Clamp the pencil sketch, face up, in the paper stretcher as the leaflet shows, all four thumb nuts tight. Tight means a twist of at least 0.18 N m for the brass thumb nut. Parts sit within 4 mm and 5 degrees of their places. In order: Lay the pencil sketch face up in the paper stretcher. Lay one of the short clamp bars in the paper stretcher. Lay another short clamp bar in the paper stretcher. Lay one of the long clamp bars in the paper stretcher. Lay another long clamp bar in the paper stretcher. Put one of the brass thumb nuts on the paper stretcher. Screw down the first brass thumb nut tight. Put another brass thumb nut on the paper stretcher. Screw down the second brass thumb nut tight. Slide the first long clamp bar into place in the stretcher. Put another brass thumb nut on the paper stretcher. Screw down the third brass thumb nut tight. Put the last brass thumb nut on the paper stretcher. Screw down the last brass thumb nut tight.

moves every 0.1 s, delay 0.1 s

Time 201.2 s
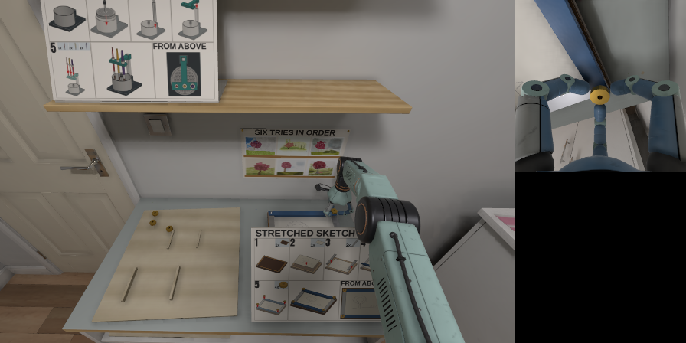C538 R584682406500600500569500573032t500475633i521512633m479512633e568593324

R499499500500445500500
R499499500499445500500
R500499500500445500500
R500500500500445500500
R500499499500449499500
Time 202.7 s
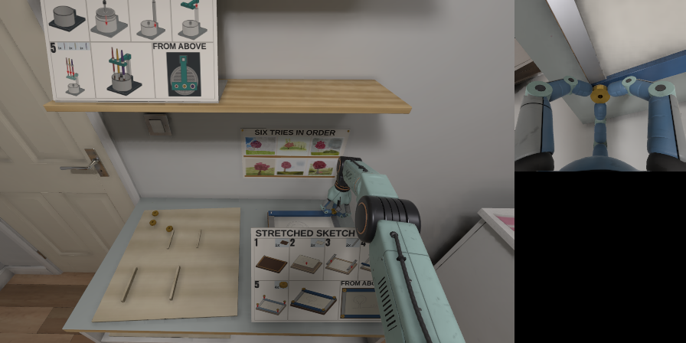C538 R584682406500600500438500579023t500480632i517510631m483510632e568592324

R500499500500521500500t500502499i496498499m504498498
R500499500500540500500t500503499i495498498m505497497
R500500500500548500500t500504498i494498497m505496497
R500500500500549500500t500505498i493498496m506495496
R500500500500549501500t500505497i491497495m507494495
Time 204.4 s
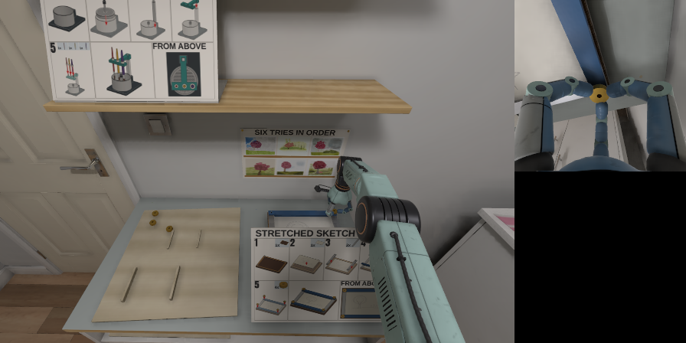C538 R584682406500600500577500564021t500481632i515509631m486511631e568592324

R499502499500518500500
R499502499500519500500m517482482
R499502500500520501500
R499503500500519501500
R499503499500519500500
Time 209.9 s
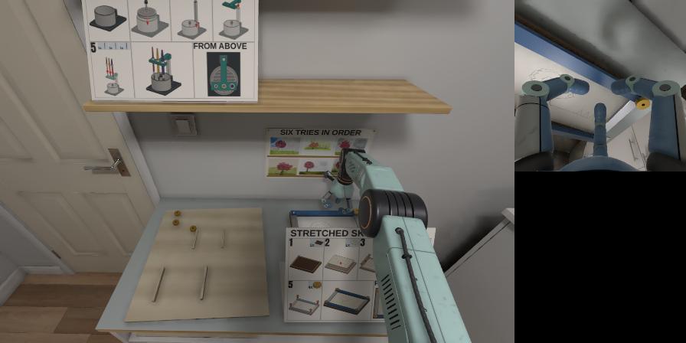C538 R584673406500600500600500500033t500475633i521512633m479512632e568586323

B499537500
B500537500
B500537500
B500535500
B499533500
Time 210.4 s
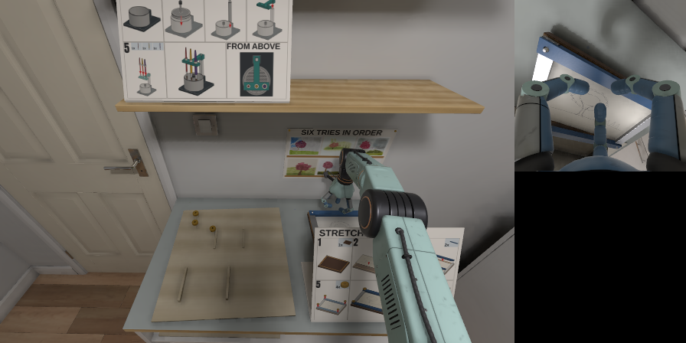C538 R584673406500600500600500500033t500475633i521512633m479512632e568586323

B499531500
B500528500
B500525500
B500522500
B500518500
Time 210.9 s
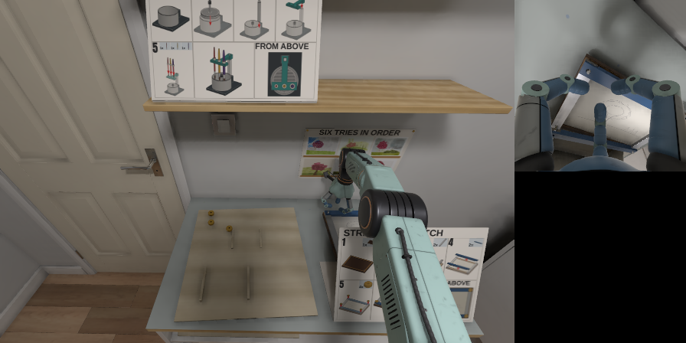C538 R584673406500600500600500500033t500475633i521512633m479512632e567586323

B500514500
B500510500
B500505500
hold
hold
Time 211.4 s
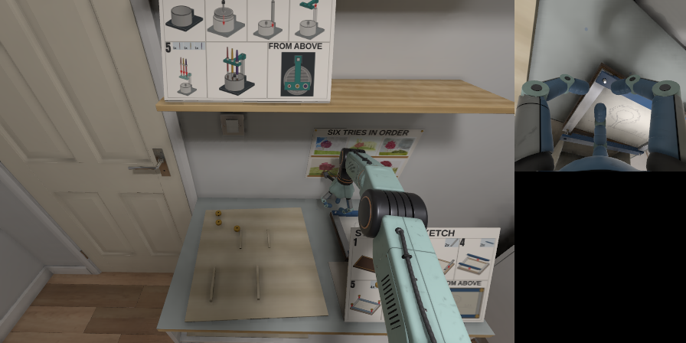C538 R584673406500600500600500500033t500475633i521512633m479512632e569586323

hold
hold
hold
R496500499500498500500t500497500i503502500m497501500
R490500498500496500500
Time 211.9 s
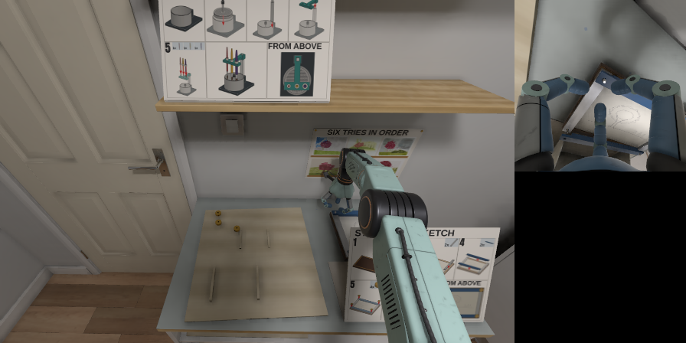C538 R584673406500600500600500500033t500475633i521512633m479512632e568586323

R479500497500493500500t500498500i502501500
R468500496500489499500
R459500493500486499500
R453499492500484500500
R451499492500483501500
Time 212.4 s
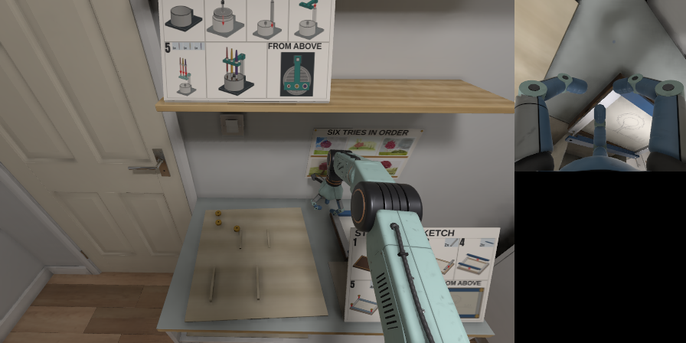C538 R570673404501600500599499516039t500473633i524514633m476513632e561579323

R452500492500483500500
R451500492500483500500
R451500492499483500500
R451500492499483500500
R452501492500483501500
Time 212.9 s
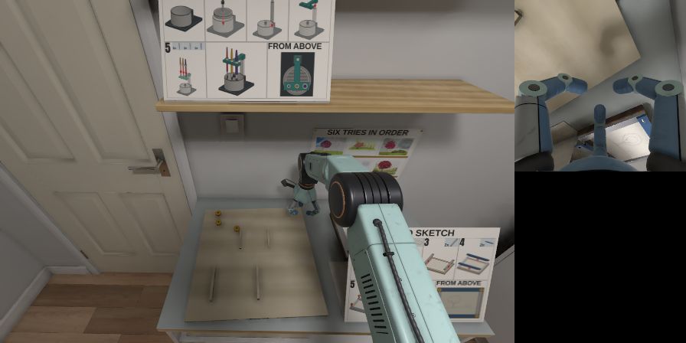C538 R544673399501600500588499547039t500473633i524514633m476513632e547572321

R452500492500484501500
R452500492500484500500
R451500492500483500500
R451500492500483500500
R452500492500483500500
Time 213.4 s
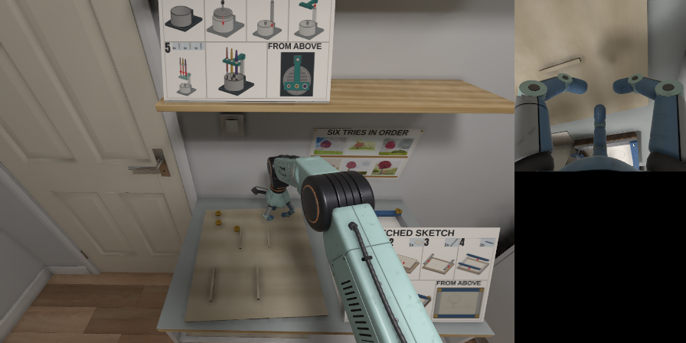C538 R517673395501600500569499572039t500473633i524514633m476513632e534571319

R451500492500483501500
R451500492500483501500
R453501492500484500500
R458502493500486500500
R465505494499488500500
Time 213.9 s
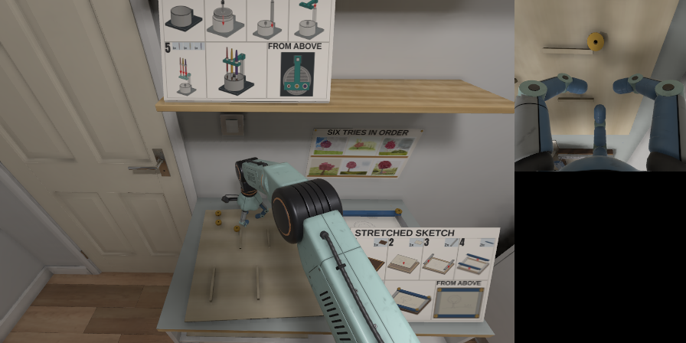C538 R488673391501600501540499591039t500473633i524514633m476513632e518577317

R477509496500492500500
R487513498500495501500
R494514499
R498513500
R500510500
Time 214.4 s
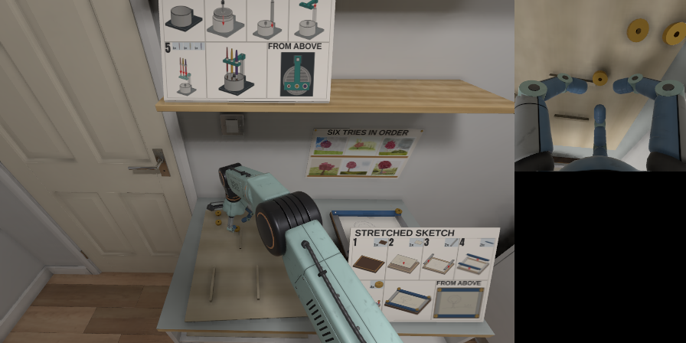C538 R479678389500600500530500595039t500473633i524514633m476513632e514583317

R500507501
hold
hold
hold
hold
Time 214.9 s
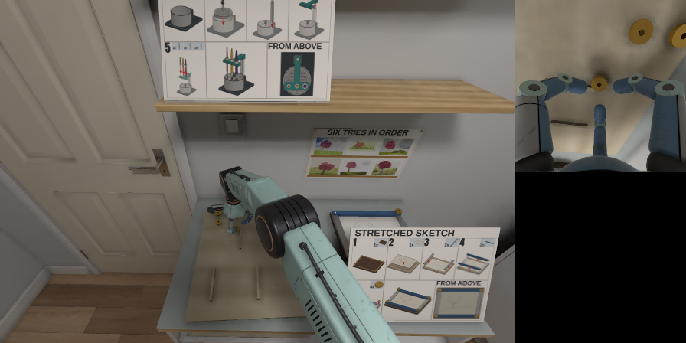C538 R479682390500600500530500595039t500473633i524514633m476513632e514585317

R500503500
R500506499
R501510499
R501513500
R500514501
R499511501
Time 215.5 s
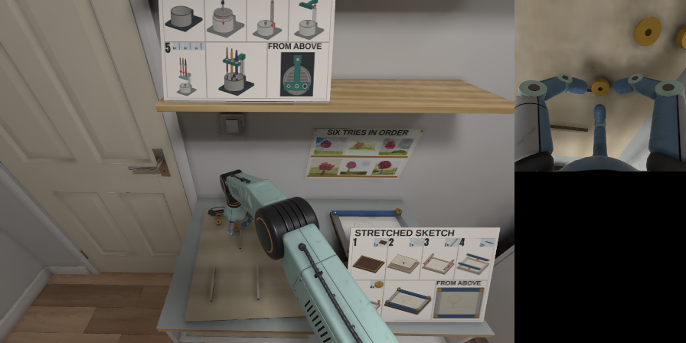C538 R479686389500600500530500595039t500473633i524514633m476513632e514588318

R500508500
R500504500
hold
hold
Rt500506500i496498500m505498500
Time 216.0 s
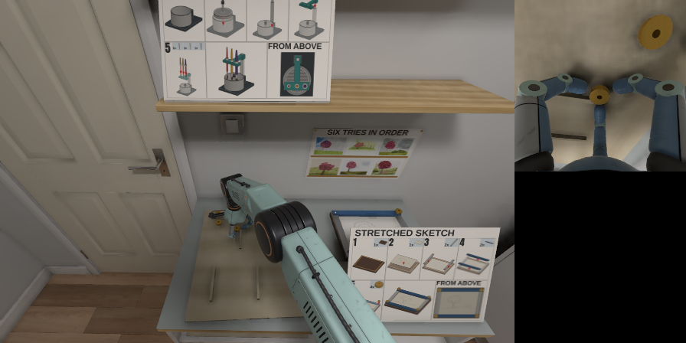C538 R479689389500600500530500595039t500473633i524514633m476513632e514591318

Rm509496500
Ri496498500m504498500
Rt500503500i496498500m504498500
Rt500502500i496498500m503498500
Rt500503500i496498500
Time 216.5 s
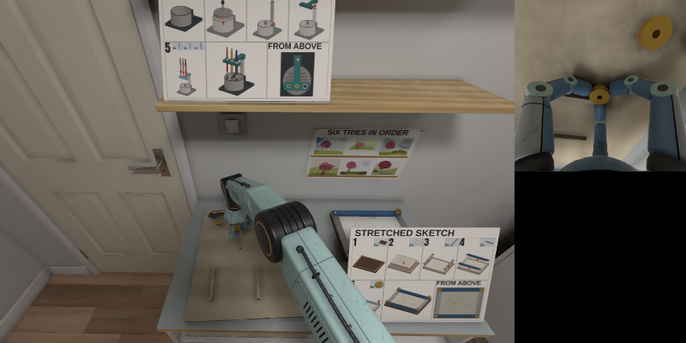C538 R479689389500600500530500595026t500479633i519511633m482510632e514591318

Rt500500499i498499499m501499499
Rt500502498i496497497m503498497
Rt500504497i493496495m506496496
Rm507496496
Rt500505497i492496496m507496496
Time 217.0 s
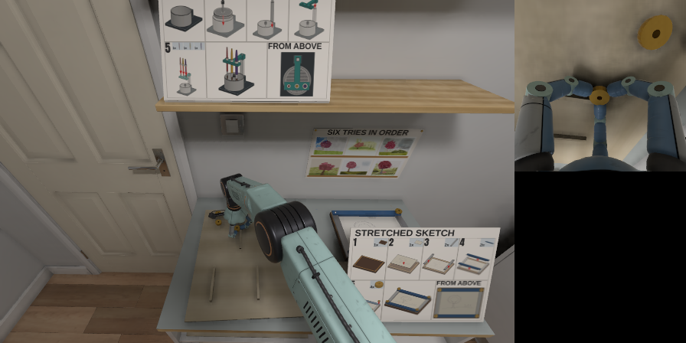C538 R479689389500600500530500595022t500480632i516509632m484509631e514591318

hold
hold
R500497500t500505498i493496496
R500492500
R500484500
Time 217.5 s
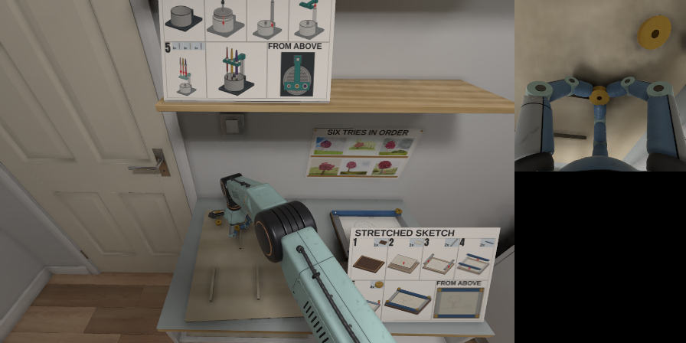C538 R479688389500600500530500595021t500480632i516509632m485508631e514590318

R501477499500499500500
R504474500500497500500
R508473501500494499500
R517479503500486499500
R527485504500478500500
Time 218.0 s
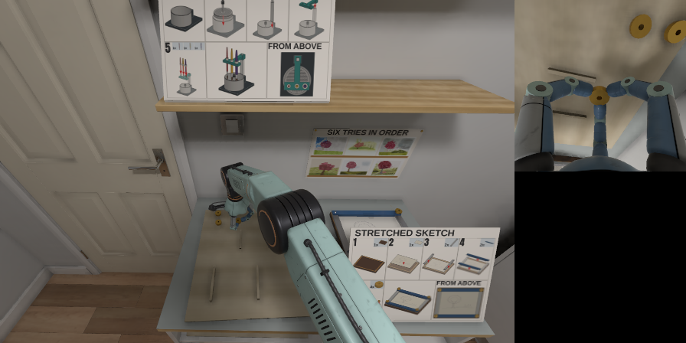C538 R483675390500600501519499598021t500480632i516509632m485508631e516579317

R538492506499471500500t500506497i493495496m507496496
R545497508499465499500i492495495m508495496
R547500509500462499500t500507496i491494494m509495495
R547500508500461500500
R548499508500461500500
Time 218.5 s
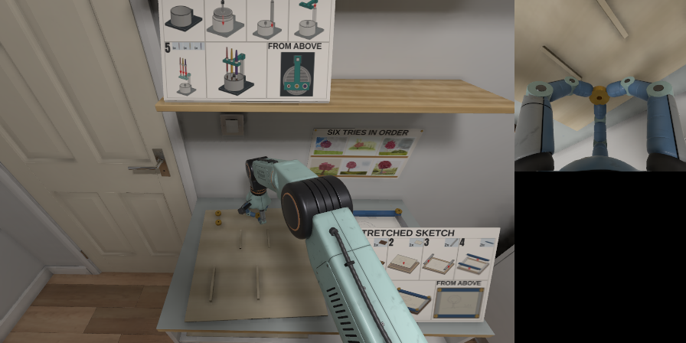C538 R507673394500600500455499589020t500481632i516509632m485509631e529572319

R548500507500462499500
R548500508500462499500
R548500508500461499500
R548500508500461499500
R548499508500462499500
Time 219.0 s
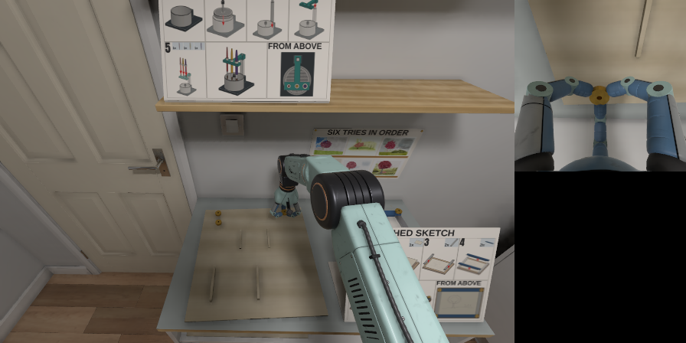C538 R530673397499600500410499544020t500481632i516509632m485509631e540571320

R549500508500461499500
R549500508500461499500
R548500508500461499500
R548500508500461499500
R548500508500461500500
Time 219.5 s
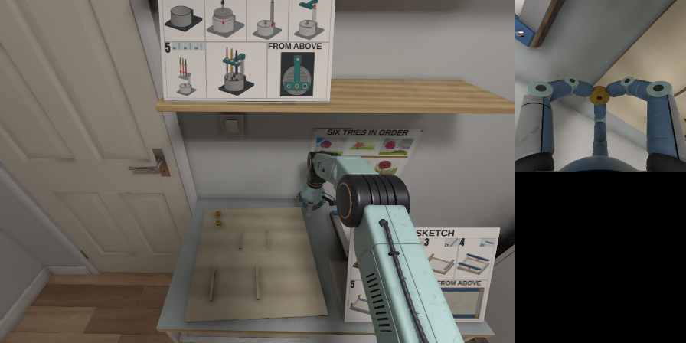C538 R559673402500600500406500465020t500481632i516509632m485509631e556575322

R547500508500462500500
R546501507500463499500
R543502506500466499500
R533503505500473499500
R524504504500480499500
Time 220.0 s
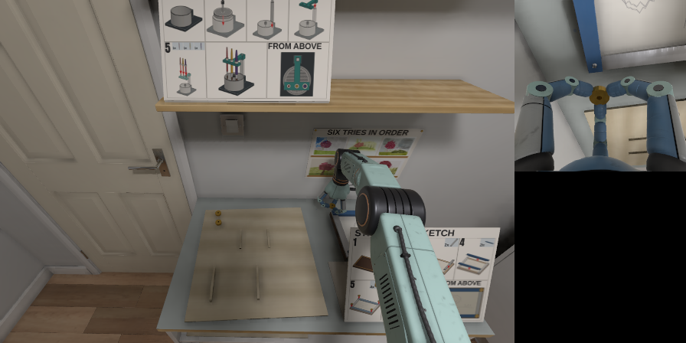C538 R581673405499600499442499419020t500481632i516509632m485509631e566584323

R513504503500489500500i491495495m508494495
R505503501500496500500
R501502500
hold
hold
R500502500501500500500
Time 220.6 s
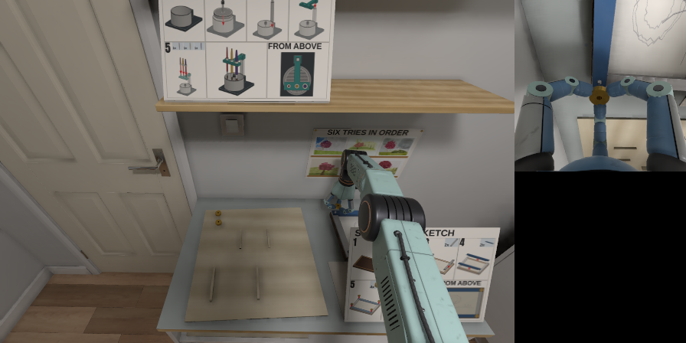C538 R586675406500600499454499411020t500481632i516509632m485508631e570590324

R499506500
R499509500
R499511500
R499509500
R500507500
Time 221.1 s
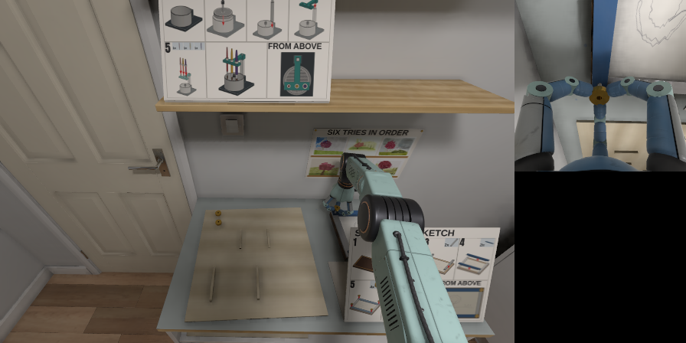C538 R586679406500600500454500411020t500481632i516509632m485508631e569591324

R500506500
R500505500
R500504500
hold
R500501500
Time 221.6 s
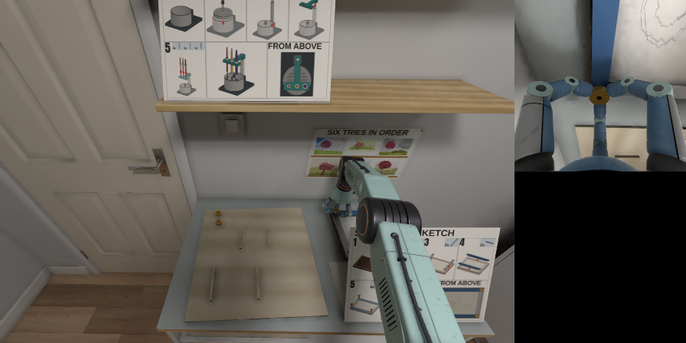C538 R586682406500600500454500411020t500481632i516509632m485508631e569594324

hold
hold
R500501500500521500500
R500501500500543500500
R500500500500551500500
R500501500500551500500
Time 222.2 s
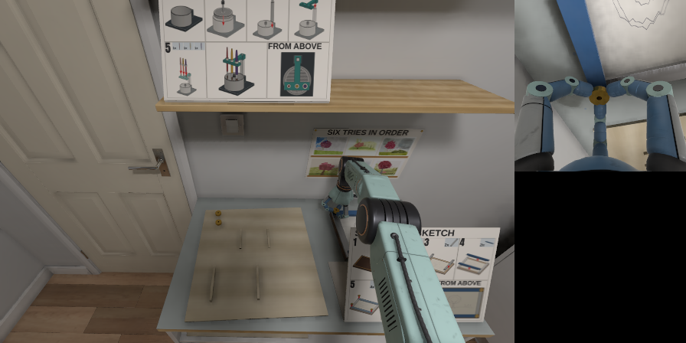C538 R586682406500600500423500437020t500481632i516509632m485508631e569594324

R500501500500552501500
R500500500500552501500
R500501500500552500500
R500501500500551500500
R500500500501551500500t500506497i492496495m507494495
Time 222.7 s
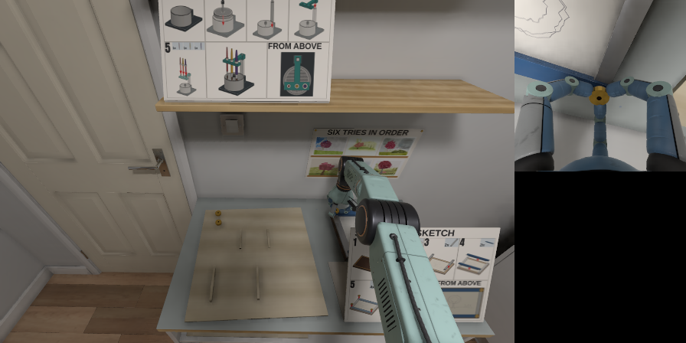C538 R585682406500600500404500528020t500481632i516509632m485508632e569594324

R500501500501552500500
R499501500500551501500
R499500500500551501500
R500501500500551501500i492495495m509494494
R500501499500552500500
